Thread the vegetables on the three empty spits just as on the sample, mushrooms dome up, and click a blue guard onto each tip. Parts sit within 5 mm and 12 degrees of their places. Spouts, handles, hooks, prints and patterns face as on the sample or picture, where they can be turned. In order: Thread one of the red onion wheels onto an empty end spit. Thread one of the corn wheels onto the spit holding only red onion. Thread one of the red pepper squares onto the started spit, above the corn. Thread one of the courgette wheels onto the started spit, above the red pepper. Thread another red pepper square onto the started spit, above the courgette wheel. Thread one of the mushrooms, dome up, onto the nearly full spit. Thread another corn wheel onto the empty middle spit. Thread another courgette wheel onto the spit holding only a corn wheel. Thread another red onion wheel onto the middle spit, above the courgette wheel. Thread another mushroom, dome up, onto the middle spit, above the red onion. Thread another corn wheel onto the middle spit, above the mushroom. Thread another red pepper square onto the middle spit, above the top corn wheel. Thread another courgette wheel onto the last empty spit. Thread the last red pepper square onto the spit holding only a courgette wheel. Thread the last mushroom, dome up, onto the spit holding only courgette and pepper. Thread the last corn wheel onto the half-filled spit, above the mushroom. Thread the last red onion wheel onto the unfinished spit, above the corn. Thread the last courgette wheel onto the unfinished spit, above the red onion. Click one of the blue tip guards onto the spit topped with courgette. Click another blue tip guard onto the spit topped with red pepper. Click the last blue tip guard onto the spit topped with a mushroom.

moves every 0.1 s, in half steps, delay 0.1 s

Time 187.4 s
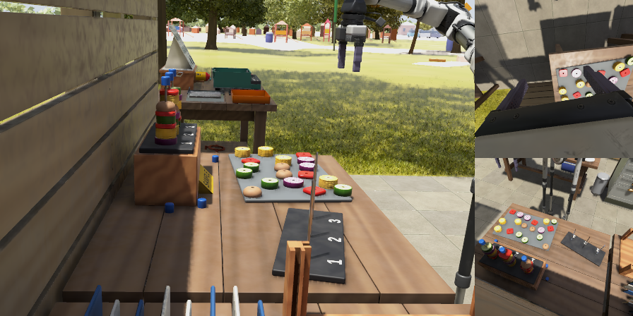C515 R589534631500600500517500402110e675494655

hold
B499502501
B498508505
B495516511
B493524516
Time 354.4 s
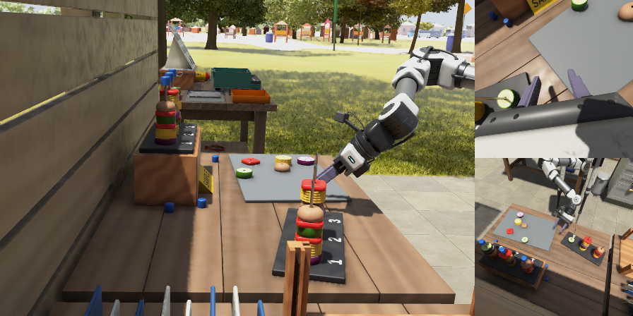C515 R549591527435571527539500592053e634526587

R455492627502530501500
R453492626500530500500e514498513
R449492622500530500500
R445490620502530501500
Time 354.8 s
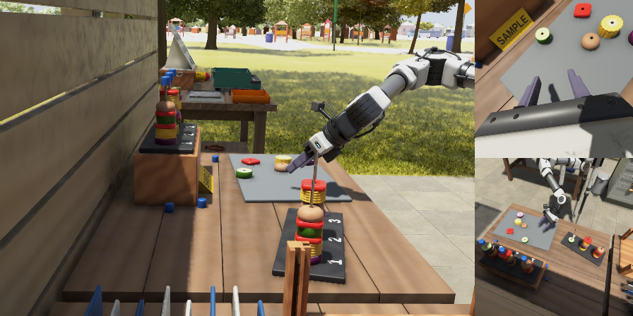C515 R539589554443571541559500581053e637526590

R441492618500528500500
R440492616500526500500
R440494607502522501500
R444500593502518501500
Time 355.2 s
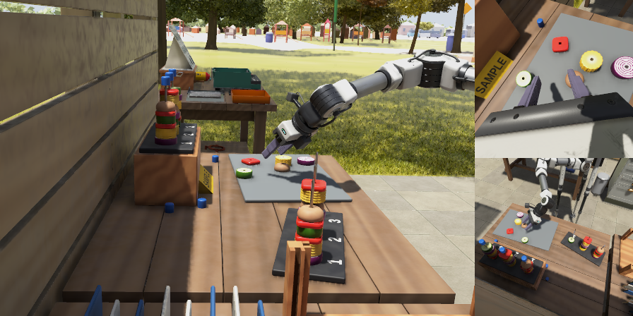C515 R527587579453571552574500567053e634529587

R453510575500514500500
R463518560500510500500
R472528540502506501500
R481534526502504501500
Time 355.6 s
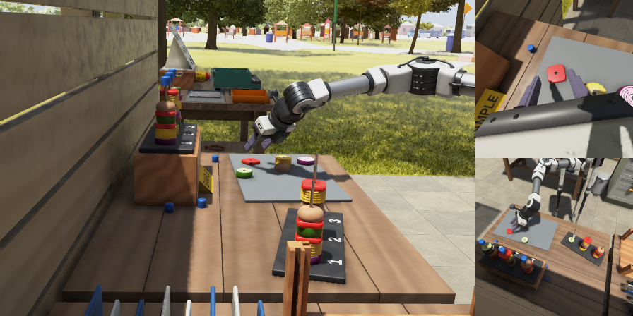C515 R517590595459571556580499560053e629535582

R490530511
R496518505
R498508499
hold
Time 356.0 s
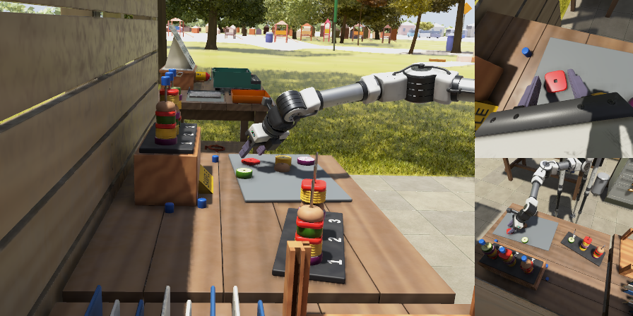C515 R515595597459571557581499559053e627538581

hold
hold
R500502500
R500508500500496500500
R500512500
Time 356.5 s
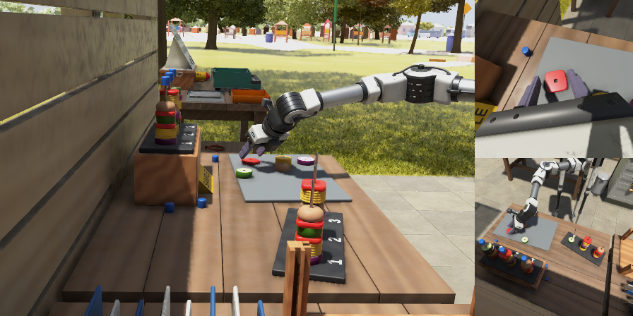C515 R515596597458571557580500560053e627538581

R500512500500496500500
R498510499
R500510500
R500508500
